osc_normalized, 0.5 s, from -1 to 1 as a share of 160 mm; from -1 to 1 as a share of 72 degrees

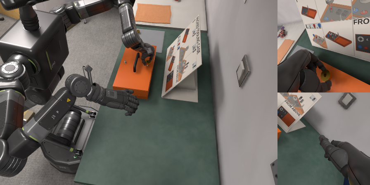R 478 -235 192, 16 5 -99, 95 26 17, 0, tips 64 96 79, 23 77 104, 5 80 110, -13 75 105, -31 66 89. L 521 166 100, 0 0 -100, -57 -82 0, 13, tips 16 -28 124, 16 -66 125, 6 -45 63, -10 -43 56, -22 -42 51. Base. Camera 620 -692 862, -11 63 -77, 99 17 0

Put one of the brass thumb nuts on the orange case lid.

[-0.002, 0.000, 0.001, 0.000, 0.000, 0.000, 1.00, 0.000, 0.000, 0.000, 0.000, 0.000, 0.000, 0.000, 0.000, 0.000, 0.000, 0.000, 0.000, 0.000, 0.000, 0.000, 0.011, 0.009, -0.047, -0.001, 0.002, -0.540, 1.00, 0.000, 0.000, 0.000, 0.000, 0.000, 0.000, 0.000, 0.000, 0.000, 0.000, 0.000, 0.000, 0.000, 0.000, 0.000, 0.000, 0.000, 0.000]
